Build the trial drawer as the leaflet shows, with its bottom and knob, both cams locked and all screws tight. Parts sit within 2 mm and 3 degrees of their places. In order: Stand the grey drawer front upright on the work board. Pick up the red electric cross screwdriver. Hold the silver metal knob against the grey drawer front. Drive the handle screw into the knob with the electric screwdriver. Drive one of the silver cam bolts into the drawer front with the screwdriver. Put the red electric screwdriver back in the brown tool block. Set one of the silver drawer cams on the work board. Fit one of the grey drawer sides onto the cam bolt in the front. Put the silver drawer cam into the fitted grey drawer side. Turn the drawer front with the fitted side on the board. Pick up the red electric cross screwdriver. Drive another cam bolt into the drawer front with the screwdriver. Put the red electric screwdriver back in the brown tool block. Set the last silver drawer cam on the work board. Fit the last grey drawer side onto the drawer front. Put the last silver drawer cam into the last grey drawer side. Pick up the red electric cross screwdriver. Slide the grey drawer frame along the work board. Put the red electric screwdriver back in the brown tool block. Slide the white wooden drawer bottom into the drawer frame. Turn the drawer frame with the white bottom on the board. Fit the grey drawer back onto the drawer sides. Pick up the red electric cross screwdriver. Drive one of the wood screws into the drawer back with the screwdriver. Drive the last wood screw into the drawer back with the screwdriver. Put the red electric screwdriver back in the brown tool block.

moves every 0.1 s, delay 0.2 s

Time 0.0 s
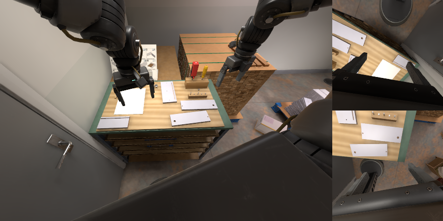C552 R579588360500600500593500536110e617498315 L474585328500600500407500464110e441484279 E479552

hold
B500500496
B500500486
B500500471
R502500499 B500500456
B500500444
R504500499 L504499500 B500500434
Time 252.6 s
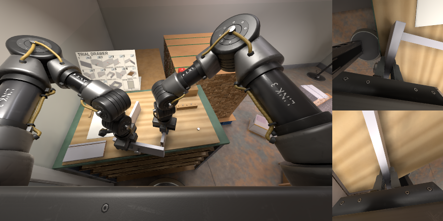C552 R501643321500600500598500480015e546531326 L460638301499600500520500598016e413541327 E500552

R499500494
R498500492
R498500490
R498500489
R498501489
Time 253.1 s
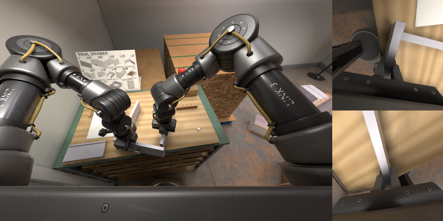C552 R500643318500600500598500480015e546531326 L460638301499600500520500598016e413541327 E500552

R498501490
R498501491
R498501493
R499501495
R499501496
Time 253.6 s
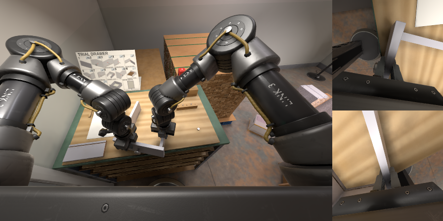C552 R500643313500600500598500480015e544532325 L460638301499600500520500598016e413541327 E500552

hold
hold
hold
R500501499
R500501501500499500510
R500501501500499500506
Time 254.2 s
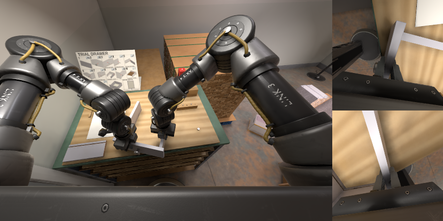C552 R500643313500600500598500479015e544532325 L460638301499600500521500598016e413542327 E500552

hold
hold
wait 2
R500500500500500500519
hold
hold
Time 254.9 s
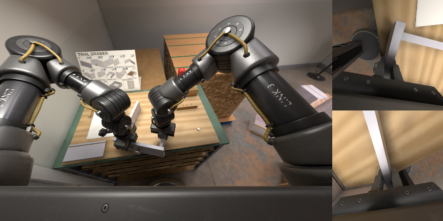C552 R499643313500600500598500480021e544532325 L460638301499600500520500598016e413541327 E500552

hold
hold
hold
R500498500
R500490500
R500478500
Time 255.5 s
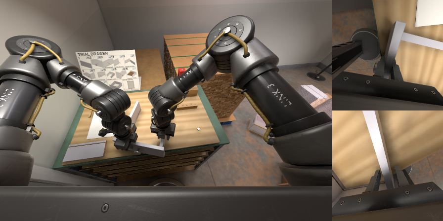C552 R499643313500600500598500480040e544532325 L460638301499600500520500598016e413541327 E500552

R500466500
R503460500500500500492
R517461506
R533468512
R547476518499501500500e551476498
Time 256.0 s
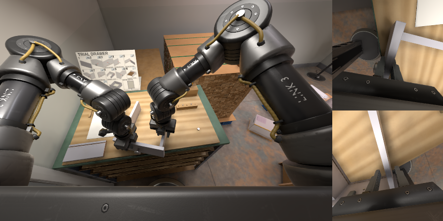C552 R501628314500600500598500480032e549520323 L460638301499600500520500598016e413541327 E500552

R553483519499504501500e557483498
R552489518498514502500e559490497
R548493516497525502500
R535497512495534503500
R522500508494538504500
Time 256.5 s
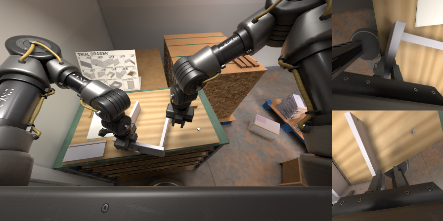C552 R522621321498600498595502470032e575513322 L460638301499600500520500598016e413541327 E500552

R512503504494540504500
R508504503494540503500
R507505502493540503500e523512499
R507505503493540503500
R507505503493540503500
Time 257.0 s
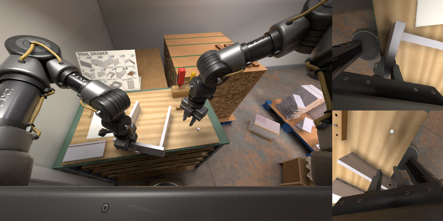C552 R531621324489599493559501419032e591518322 L460638301499600500520500598016e413541327 E500552

R508506503492540502500
R507506503491540502500
R507506502491540501500
R507506503491540501500e519511496
R508506502490539501500
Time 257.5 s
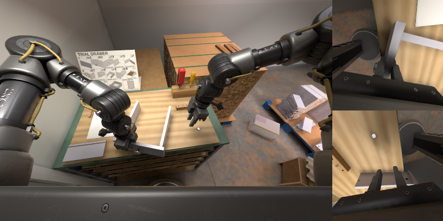C552 R534624326479597490491488401032e602525320 L460638301499600500520500598016e413541327 E500552

R508506503489540501500
R507507503489539500500
R507507504489539500500
R507507504489539500500
R508507503488539500500e515511494
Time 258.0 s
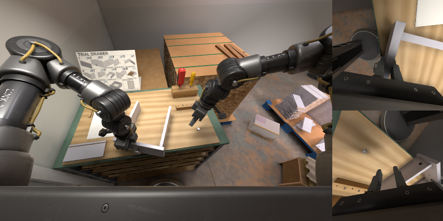C552 R538627327472595489439474426032e610532318 L460638301499600500520500598016e413542327 E500552

R508508503488539499500
R508509503488539499500
R508509503488539499500
R508509503487539499500
R508510503487539499500
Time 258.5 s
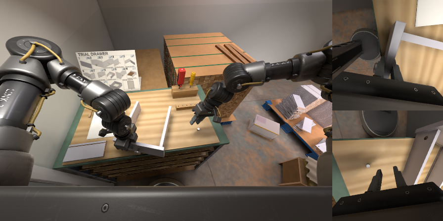C552 R541631329466594491408465483032e618538315 L460638301499600500520500598016e413542327 E500552

R508510503486539499500e509510495
R508511503486539498500e510512495
R508512504486539498500e507512496
R508514503487538498500e510516495
R509514504487538498500e508512496
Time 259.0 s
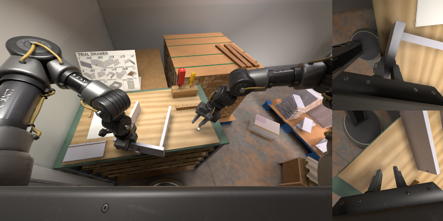C552 R545635330463593493417471549032e622544313 L460638301500600500520500598016e413541327 E500552

R509516503487538498500e508514496
R508516504486539499500e508514496
R508517503487538499500
R507514503488533499500
R506510503491526498500
